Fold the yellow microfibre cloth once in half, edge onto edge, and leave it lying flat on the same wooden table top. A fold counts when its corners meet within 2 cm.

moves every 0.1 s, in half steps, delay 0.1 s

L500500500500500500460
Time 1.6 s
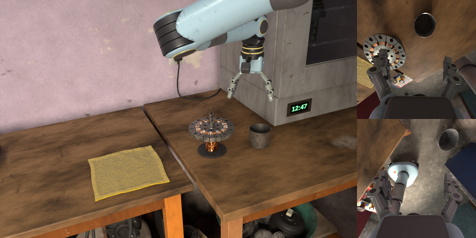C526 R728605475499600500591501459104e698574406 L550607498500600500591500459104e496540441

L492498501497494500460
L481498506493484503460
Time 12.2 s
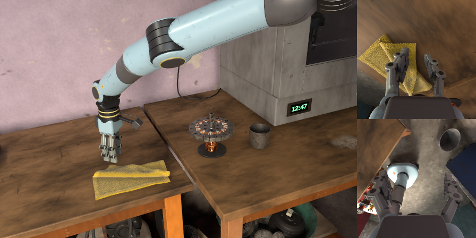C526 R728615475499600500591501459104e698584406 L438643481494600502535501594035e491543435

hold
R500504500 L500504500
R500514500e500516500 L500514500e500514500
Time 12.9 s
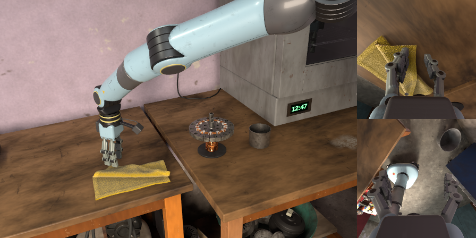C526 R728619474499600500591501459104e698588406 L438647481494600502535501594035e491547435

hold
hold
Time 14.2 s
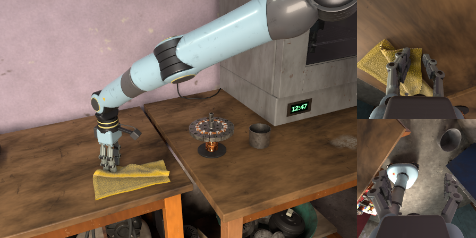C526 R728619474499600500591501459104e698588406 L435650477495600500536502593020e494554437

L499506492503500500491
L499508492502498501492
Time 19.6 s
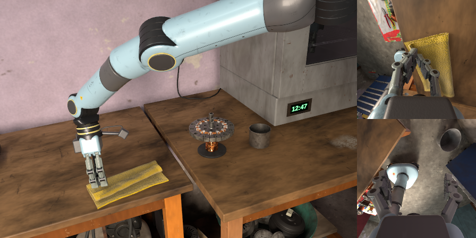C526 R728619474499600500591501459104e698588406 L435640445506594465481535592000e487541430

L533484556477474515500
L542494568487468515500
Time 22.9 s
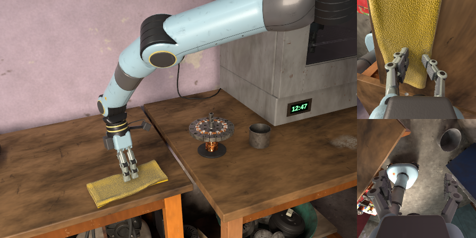C526 R728619474499600500591501459104e698588406 L450650464511598483449520584045e488543431

L502496497491500496522
L504498495492500497500
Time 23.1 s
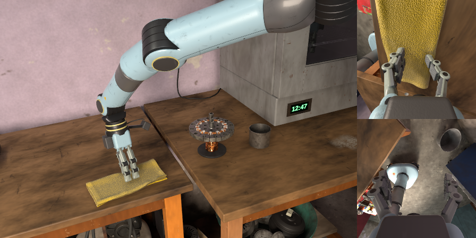C526 R728619474499600500591501459104e698588406 L450649464512598481449522583055e489545431

L504498495495500496512
L502500497497500498500
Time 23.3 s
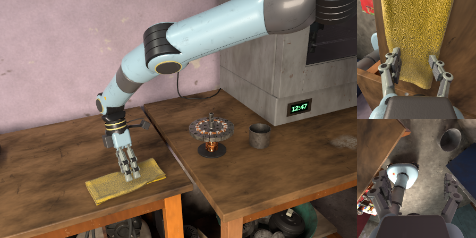C526 R728619474499600500591501459104e698588406 L451649463513597479449525582072e489546432

L500500500497500498500
hold
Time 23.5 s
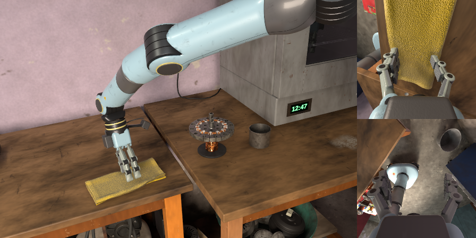C526 R728619474499600500591501459104e698588406 L451649463514597478449526582072e490547432

hold
hold
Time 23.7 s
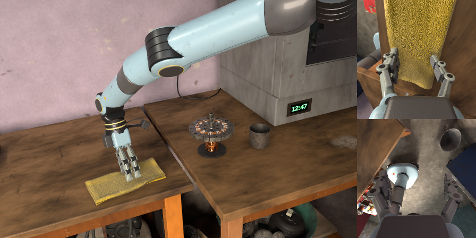C526 R728619475499600500591501459104e698588406 L451649463514596477449526582072e490547432

L501496498496502502500
L501492498490504503500
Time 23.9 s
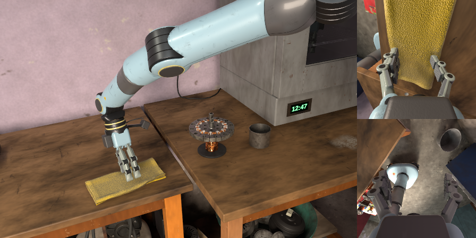C526 R728619474499600500591501459104e698588406 L451649463514596477449526582072e490547432

L502484501484508506500
L504478501477512508500
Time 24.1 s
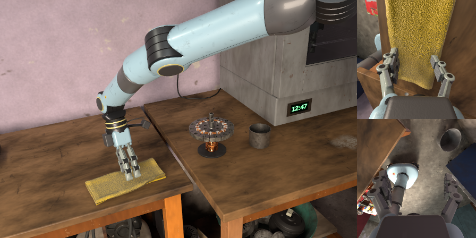C526 R728619474499600500591501459104e698588406 L451647463511595472451530582073e490547434

L509468501469516509500
L512464501464520509508
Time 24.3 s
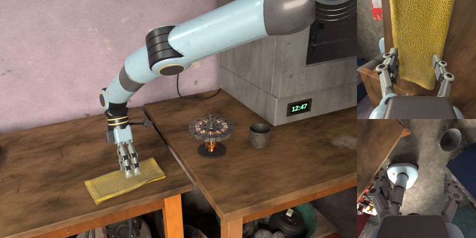C526 R728619475499600500591501459104e698588406 L451645463507593465454535582075e491547436

L516458502463526508500
L521456498461530506518
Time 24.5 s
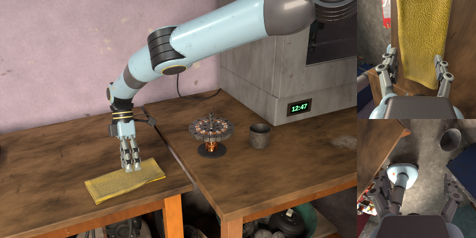C526 R728619475499600500591501459104e698588406 L453641464500587450460546579075e492548438

L527454497460534504500
L534456495464534499527
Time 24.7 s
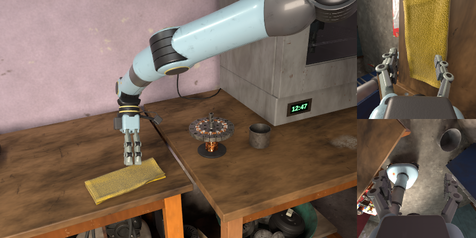C526 R728619475499600500591501459104e698588406 L454637464494581442466553577076e493549439

L537456492466536493500
L541456490468538489514
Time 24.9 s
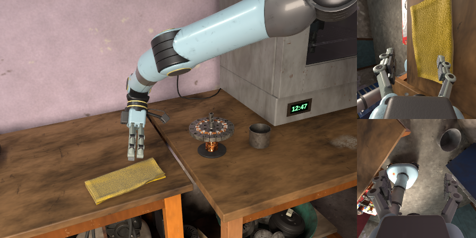C526 R728619475499600500591501459104e698588406 L459632463485571432479565573102e493549439

L547458490469538485500
L550460489471538482500
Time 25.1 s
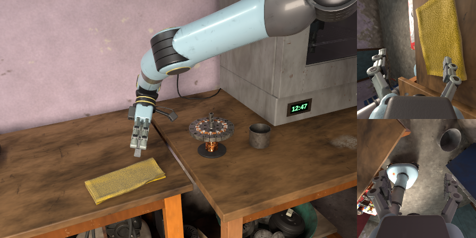C526 R728619475499600500591501459104e698588406 L463627462478565427492573568104e492548439

L550464489474536478500
L550468489478534479500
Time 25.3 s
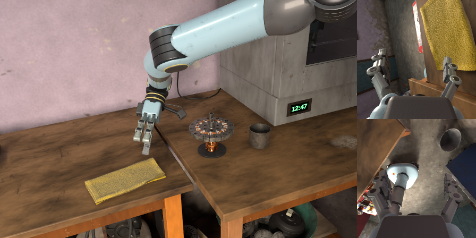C526 R728619475499600500591501459104e698588406 L468624461472559425505579561104e491545439

L543474489481526482500
L531480491486518485500
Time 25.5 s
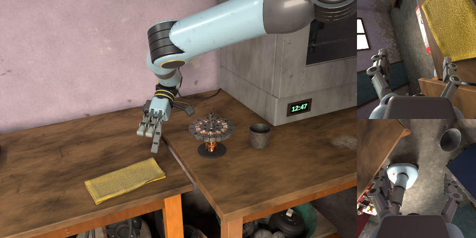C526 R728619475499600500591501459104e698588406 L473621460467556424516583554104e491543439

L518490496493508490500
L507496497
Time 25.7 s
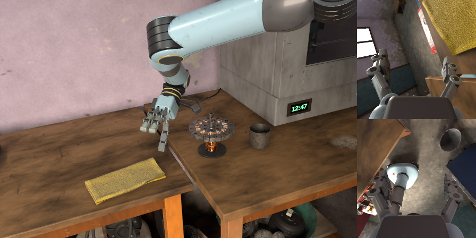C526 R728619475499600500591501459104e698588406 L475620460466555424522583551104e490541440

L501500498
L501500498500500500500
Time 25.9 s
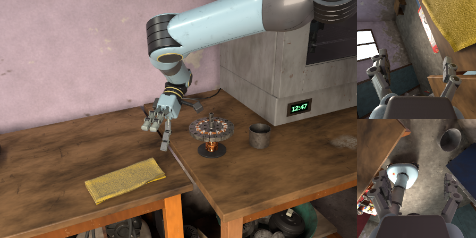C526 R728619475499600500591501459104e698588406 L475620460467555423522583551104e490541440

hold
hold
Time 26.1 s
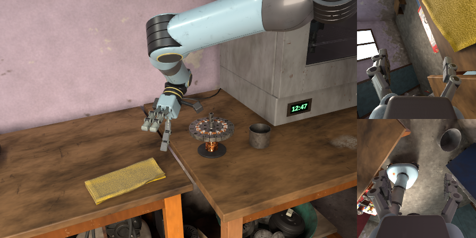C526 R728619475499600500591501459104e698588406 L475620460467555424522583551104e490541440

hold
hold
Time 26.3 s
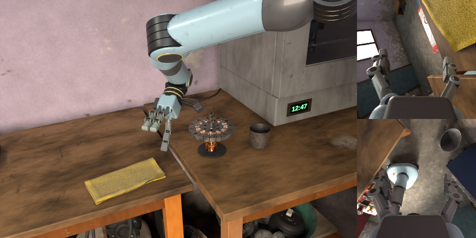C526 R728619475499600500591501459104e698588406 L475620460466555424522583550104e490541440

hold
hold
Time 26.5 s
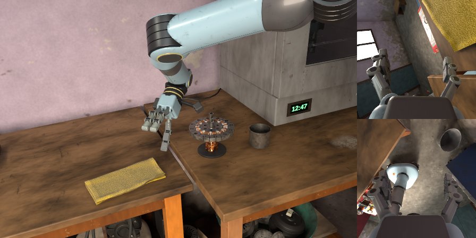C526 R728619475499600500591501459104e698588406 L475620460467555423522583550104e490541440

hold
hold
